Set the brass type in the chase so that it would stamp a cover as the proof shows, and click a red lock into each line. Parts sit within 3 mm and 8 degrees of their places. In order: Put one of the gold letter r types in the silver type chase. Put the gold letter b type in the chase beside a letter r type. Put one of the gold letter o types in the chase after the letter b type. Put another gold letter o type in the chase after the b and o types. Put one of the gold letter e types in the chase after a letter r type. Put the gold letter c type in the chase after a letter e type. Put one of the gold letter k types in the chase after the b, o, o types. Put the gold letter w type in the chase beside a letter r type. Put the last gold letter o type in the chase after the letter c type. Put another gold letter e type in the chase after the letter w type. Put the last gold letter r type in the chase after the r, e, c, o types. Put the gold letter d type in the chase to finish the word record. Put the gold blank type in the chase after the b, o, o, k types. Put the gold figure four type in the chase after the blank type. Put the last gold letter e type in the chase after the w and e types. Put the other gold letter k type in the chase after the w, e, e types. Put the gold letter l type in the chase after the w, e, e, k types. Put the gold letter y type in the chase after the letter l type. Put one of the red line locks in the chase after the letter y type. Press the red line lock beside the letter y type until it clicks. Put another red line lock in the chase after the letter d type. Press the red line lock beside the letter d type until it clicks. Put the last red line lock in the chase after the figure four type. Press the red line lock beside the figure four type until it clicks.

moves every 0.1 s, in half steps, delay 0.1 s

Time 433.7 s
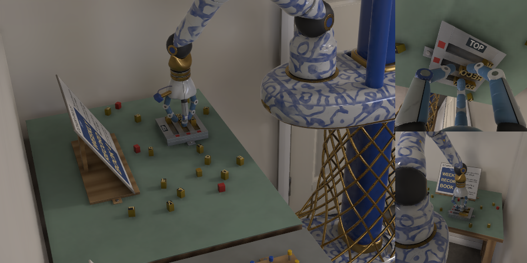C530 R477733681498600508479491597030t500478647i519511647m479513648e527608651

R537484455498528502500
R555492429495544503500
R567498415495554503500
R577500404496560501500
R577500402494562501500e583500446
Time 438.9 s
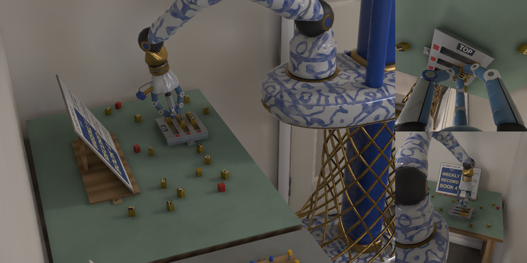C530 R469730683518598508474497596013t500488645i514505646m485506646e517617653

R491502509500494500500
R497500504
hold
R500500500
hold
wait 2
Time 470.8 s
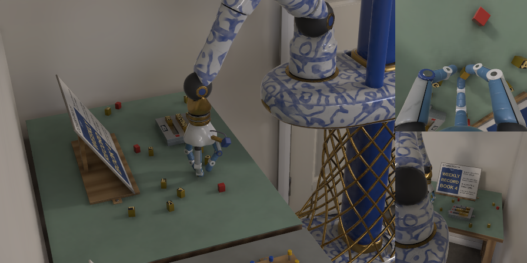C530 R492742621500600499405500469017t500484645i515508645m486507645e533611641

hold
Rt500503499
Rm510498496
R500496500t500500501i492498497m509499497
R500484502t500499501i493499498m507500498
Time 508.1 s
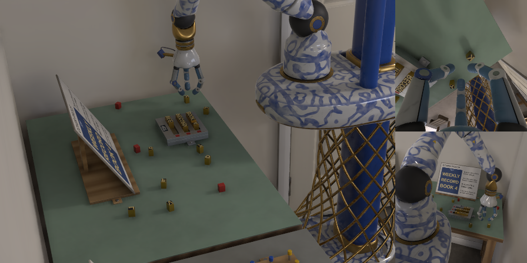C530 R480732727500600500586500552030t500477646i520511647m479512646e508609679

R491512521502516502500
R497504510
R499500504500502500500
R500500500
hold
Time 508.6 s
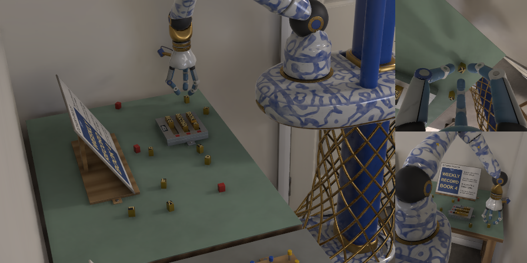C530 R478735733500600500592500539030t500477646i520511647m479512646e504614682

hold
hold
R499508496
R497516493
R497524493
R497526495t500502500i497499500m502499500
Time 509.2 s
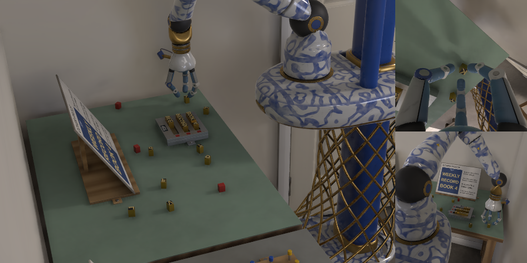C530 R477737732500600500592500539030t500477646i520511647m479512646e503615682

R498520498t500508500i492496500m507496500
R500512498t500504500i497499499m503498500
Rt500504499i494496498m506497498
Rt500507497i490494495m510495495
Rt500508497i488493495m511494495
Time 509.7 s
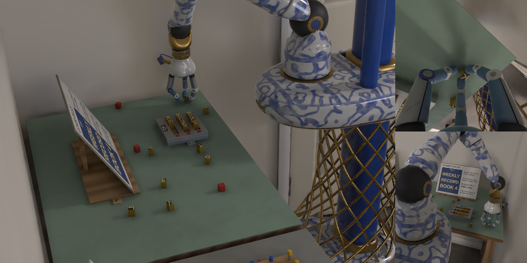C530 R477741731500600500592500539019t500483646i515508646m484509646e501617683

hold
hold
hold
R500484500i492499496m509498496
R500466500t500499500i493500497m508499497
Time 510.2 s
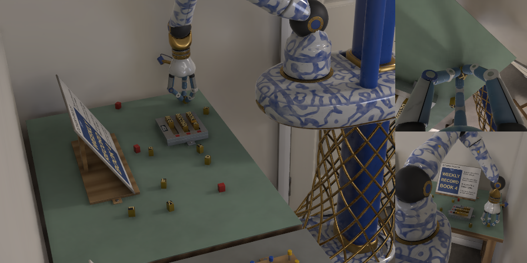C530 R477741731500600500592500539010t500490643i513504645m485505645e501617683

R500448498498498500500t500498501i494500498m507500498
R499440490498492498500i495501498m506500498
R494452471501476496500t500498501m505501498
R489470450503460494500i495501498
R485486425501440490500t500498500i495500498m505500498
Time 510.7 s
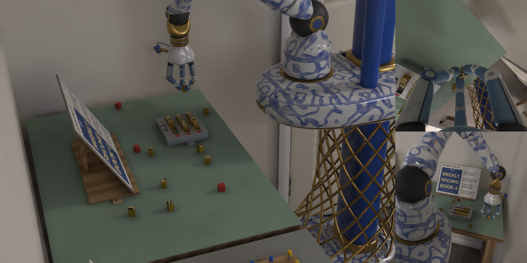C530 R477728727501600500587499550013t500488644i514505645m485506645e507610679

R482494406500424488500i496500499m504500499
R481498398500418488500
R481500398498418488500
R479502396496416485500t500500501
R479504398494418485500e508512457
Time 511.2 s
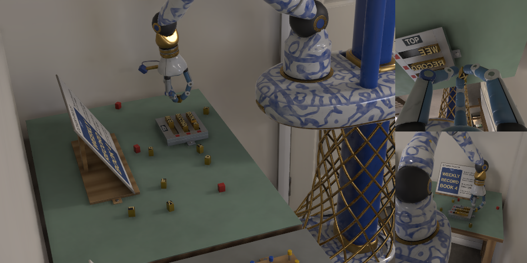C530 R472727700511599505527492596015t500486645i514506646m485507646e514608664

R482510404492424487500
R484514415492432487500
R487512437494450489500
R492510458495468493500
R495506479496482497500
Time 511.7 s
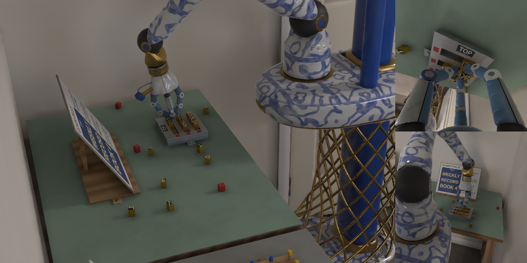C530 R469730681518598508475497597015t500486645i514506646m485507646e514612658

R497502492498492500500
hold
hold
hold
hold
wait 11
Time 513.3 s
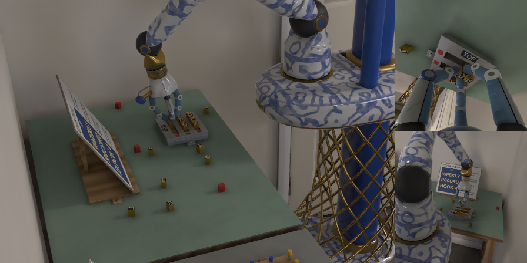C530 R469731679518598508470498595015t500486645i514506646m485507646e514612658

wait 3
R501508496500506500500
R501516494500510500500
R501518496500508500500
R500516500
R498512502
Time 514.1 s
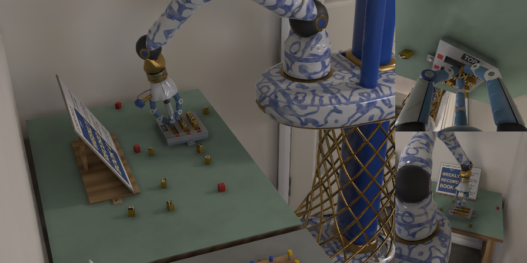C530 R469734678519598507475498597014t500486645i514506646m485507646e512614657

R498508502
R496506499500500502500
R496504497501500506500
R502506498502500516500
R508506501502500527500
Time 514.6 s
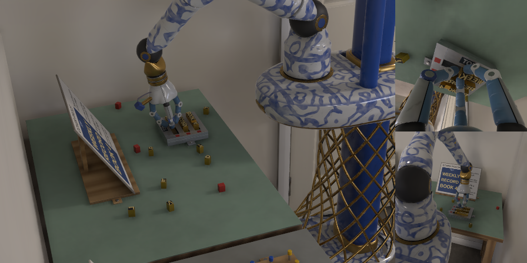C530 R468736678516598508475497597014t500486645i514506646m484507646e512615657

R510504501502498527500
R508502501503498521500
R504500501502500512500
R502500500501500504500
R500500500
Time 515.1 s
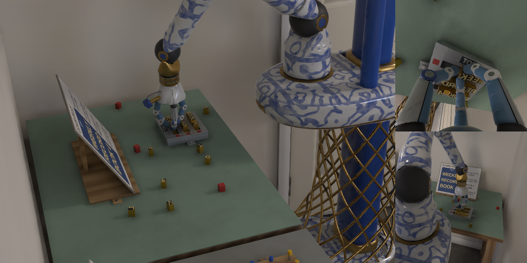C530 R469737679498600509476491597014t500486645i514506646m485507646e517609657

hold
hold
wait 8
Rt500499500i497501499m503500499
R500498500t500496501i500503500m501502500
Rt500494501i503504500m498503500
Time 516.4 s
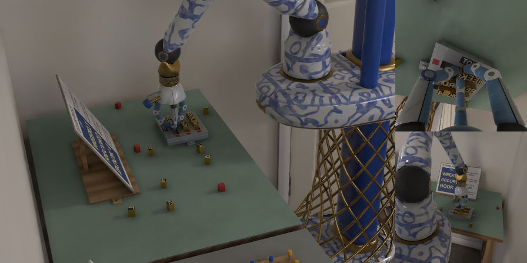C530 R469737679498600509475491596015t500486645i514506646m485507646e517609657

Rt500494501i503504501m498503501
Ri503503501m498503501
Ri502502500m498502501
Ri501500500m498502501
hold
Rm497502501
hold
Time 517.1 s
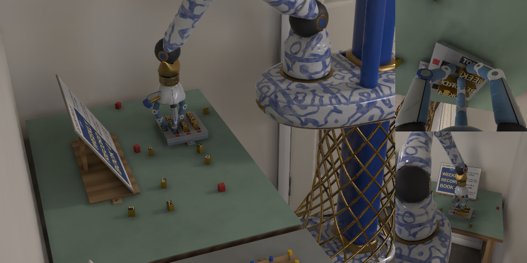C530 R469737678498600509475490596025t500479647i518510647m483510646e517609657

hold
R502494502
R502488502t500499500i501501500m496502501
R500478498t500498500i502501500m495502500
R499470492m498501500
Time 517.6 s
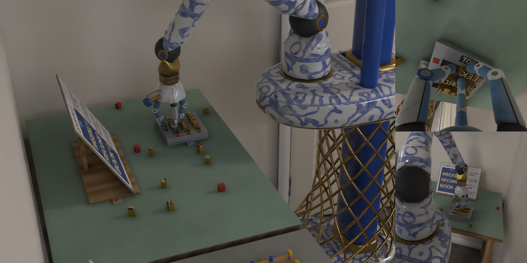C530 R469735679498600509475490596027t500479647i519510647m481512647e518608657

R494472471498502500500i501501500m500500499
R489480448498506500500
R484490417498508500500m501499500
R480498392496510499500
R478500377494510501500
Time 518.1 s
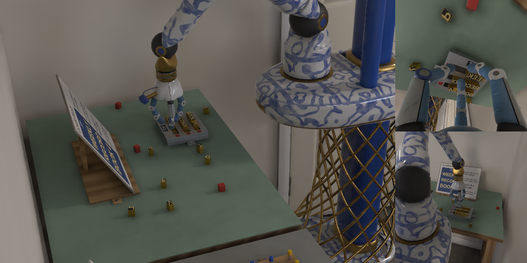C530 R467730665499600508480492598030t500477647i520511647m480512647e523609649

R476500375494510501500
R476498373494512501500
R476500373494512499500
R477500379494510499500
R480500392494508501500
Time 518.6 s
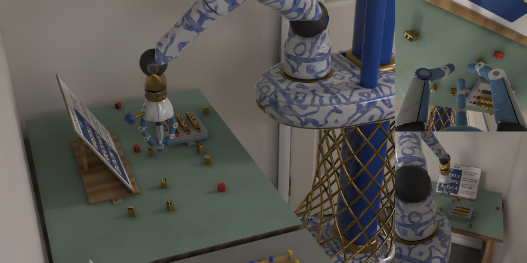C530 R462730635500600504489496599030t500477647i520511647m480512647e526616638

R484498415494508501500
R488498442494506501500
R493500469
R496500485
hold
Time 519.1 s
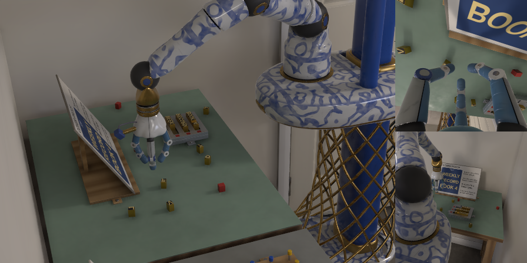C530 R459730615500600500494500600030t500477647i520511647m480512647e526624633

hold
hold
B501502500
B503510500
B507523500
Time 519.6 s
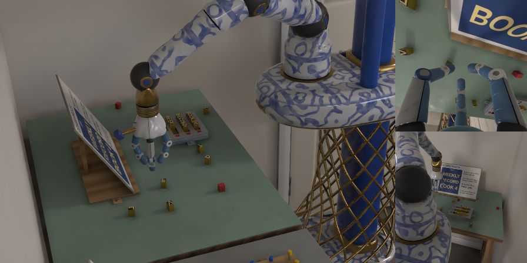C530 R459730614500600500494500600030t500477647i520511647m480512647e526624633

B510536501
B512544501
B513545500
B512540500
B508529501
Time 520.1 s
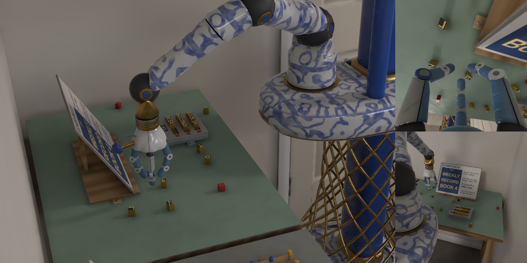C530 R460730592500600500494500600030t500477647i520511647m480512647e527624610

B504516501
hold
hold
hold
hold
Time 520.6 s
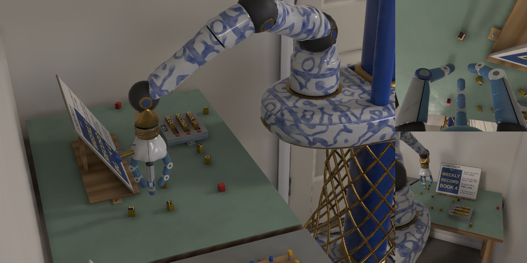C530 R460730586500600500494500600030t500477647i520511647m480512647e527624606

R489502492
R472506482
R454514467
R440520455500502500500
R445520459
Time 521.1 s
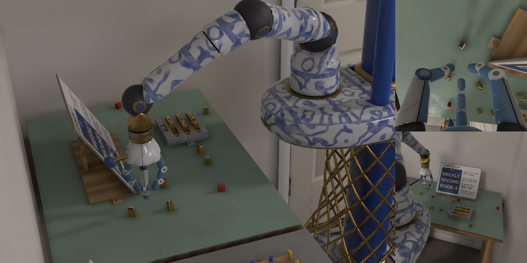C530 R455731582500600500494500600030t500477647i520511647m480512647e523630605

R460518472
R478510485
R491504493
hold
hold
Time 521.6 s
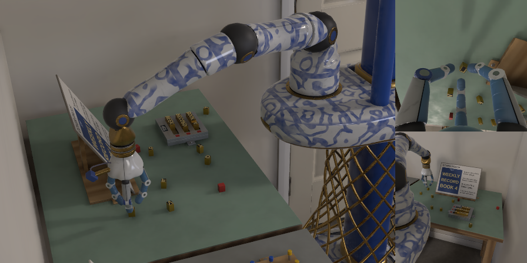C530 R446735575500600500495500600030t500477647i520511647m480512647e516643606

R498500500
hold
hold
hold
R502506500
R502516498
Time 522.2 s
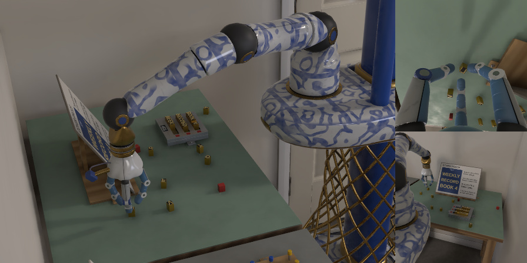C530 R446735575500600500495500600030t500477647i520511647m480512647e516643606

R502524498500498500500
R502526498t500503500i497498500m503498500
R500520500t500508500i495497500m508496500
R500510500t500505500m505497500
Rt500505500i495497500m505497500
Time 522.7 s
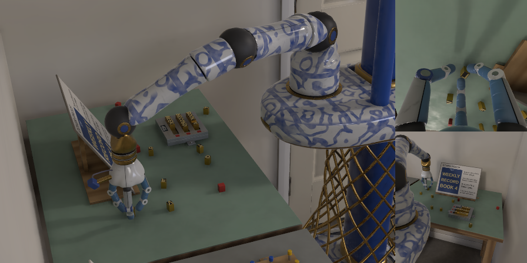C530 R447741575500600500494500600024t500480647i518510647m482510647e515647606

Rt500504500i497499500m501499500
Rt500503499i495498498m505497498
Rt500505497i492496495m509495495
Rt500506496i489494493m512494493
hold
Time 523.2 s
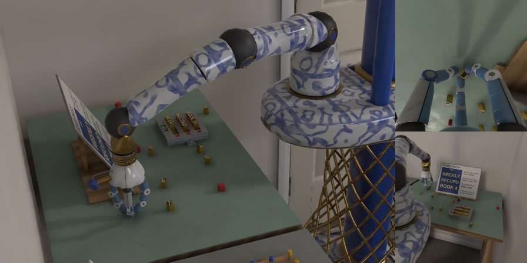C530 R447741575500600500494500600014t500487645i515507647m486507647e515647606

R500500500i490497495
R500498500t500501500i491498496m510498496
R500484500t500499501i492499498m509499497
R502466502t500498501i493500498m508500497
R503448505i494500498m507500498
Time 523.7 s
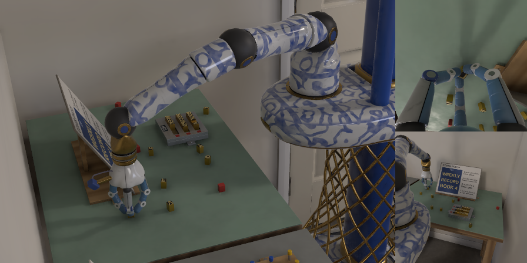C530 R447739575500600500494500600010t500490644i515505646m486504646e516644606

R507438509t500498501
R518450529502498498500i494500498m506500498
R532470553503496496500i495500498
R542486581503494494500t500499500m506500498
R547494602503492492500i495501498
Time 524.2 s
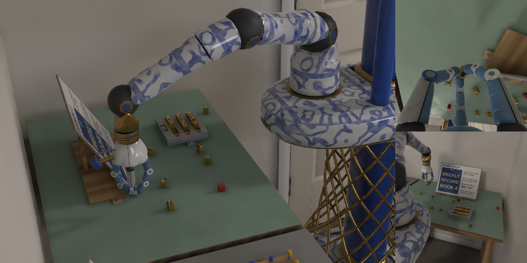C530 R450728581501600500492500600012t500488645i515505646m486505646e520633607

R545498616503490492500m505500498e514440526
R540500621503490492500
R534500622503492490500
R532500624503492490500
R530500626503492492500
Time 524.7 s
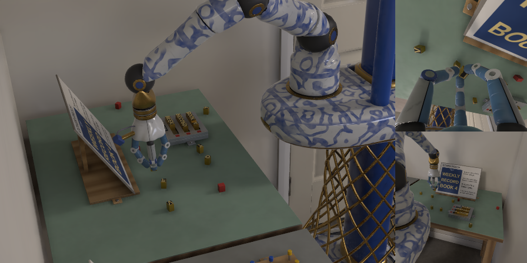C530 R460727610506600502485499599013t500488645i515506646m486505646e522617615

R528500626503492492500
R523500627503492490500
R521500627503490490500
R522502625503490492500
R522504623503492492500
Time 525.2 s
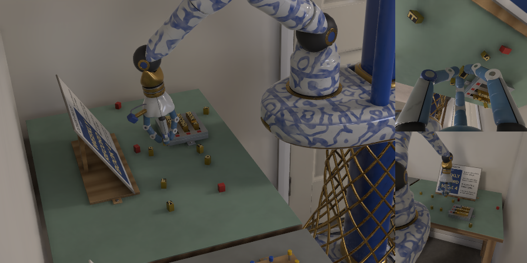C530 R467727644512599505477498597013t500488645i515507646m486505646e518610629

R519508616503492492500
R515512601503494494500
R511512574503496496500e478512527
R507510550503496496500m505500498
R504506527
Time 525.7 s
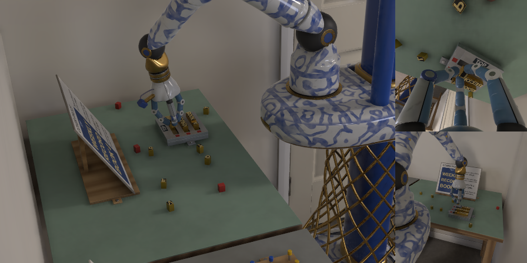C530 R471730671517598507471498596013t500488645i515507646m486505646e511610641

R502502512
R500500502500500500500
hold
R500498500
hold
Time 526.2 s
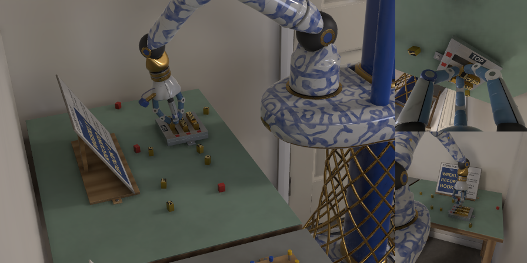C530 R471731675518598508469498595013t500488645i515507646m486505646e510611642

hold
hold
R500500500
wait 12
R496506499500496500500
R492514501500492500500
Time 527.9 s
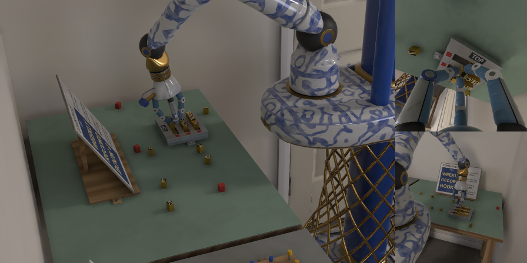C530 R471731675518598508469498595013t500488645i515507646m486505646e510612642

R494518501500492500500
R498516502
R498512500
R498508500
R496506499502500502500
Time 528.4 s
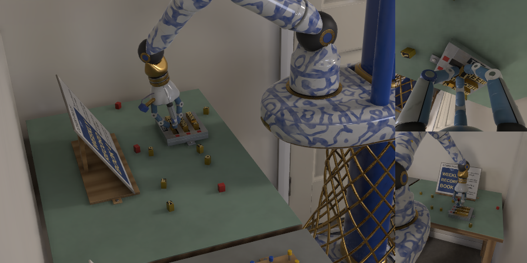C530 R470735675518598509465498594013t500488645i515507646m486505646e507614642

R496506499501500506500
R502506500501500518500
R508506501500500526500
R508504499502498527500
R506504501503498521500
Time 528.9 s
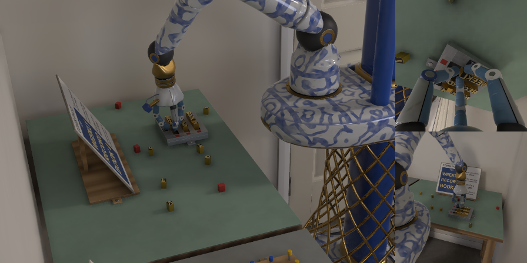C530 R470737675505599509466493594013t500488645i514507646m485506646e510611643

R504502501
R502500500501500504500
hold
hold
hold
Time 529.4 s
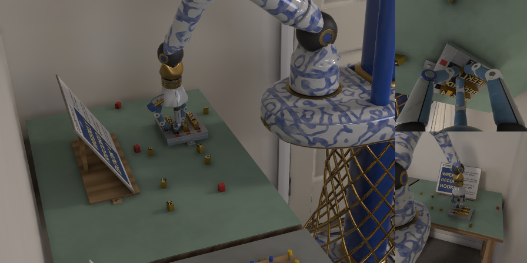C530 R470737675497599511466488593013t500488645i515507646m485506646e512608644

hold
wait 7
Rt500498501i497500499m504500499
Rt500495501i500502500m500503499
Rt500493502i503503501m497504501
Rt500494501m497504500
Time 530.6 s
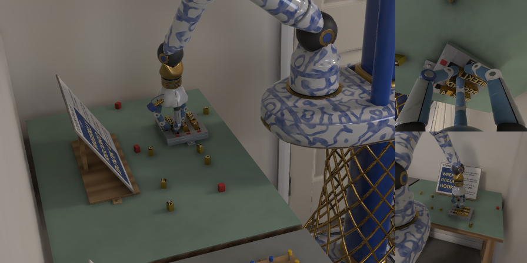C530 R470737675497599511466489593017t500484646i516508646m485507646e512608644

Ri502503501m497504501
Ri501501500
Rm497503501
hold
Rm497502501
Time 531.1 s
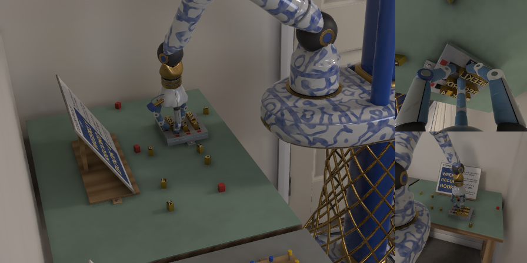C530 R470737675497599511466489593024t500480646i518510647m483510646e512608644

Rm497502501
hold
Rm496501501
R502494502
R502486502t500498500i502501500m494502501
R502474502t500497500m494502501
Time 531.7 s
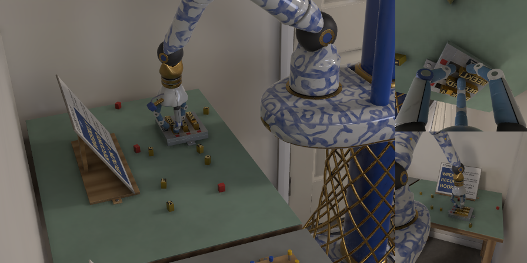C530 R470736676497599511466489593025t500480646i518510646m482511647e512607644

R503468505500502500500m497501500
R515472519498510500500i501501500m501500500
R529482539496520501500
R544492559494530501500
R556498573492538501500
